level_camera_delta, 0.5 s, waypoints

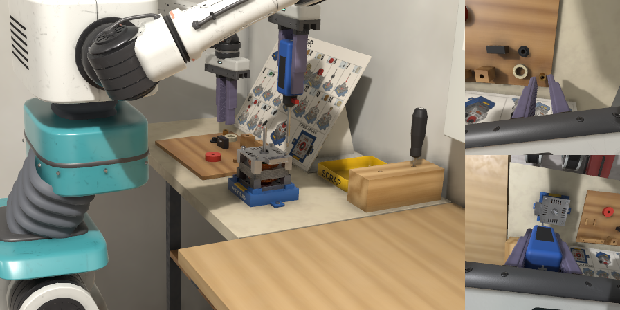R 124 332 1461, 0 100 0, -41 0 91, 42. L -6 521 1880, 0 100 0, -64 0 77, 23. Base. Camera 575, 1 31 95, 100 -2 0

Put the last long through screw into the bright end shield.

R497517500500500500486 L500499500500509500500 B500500500
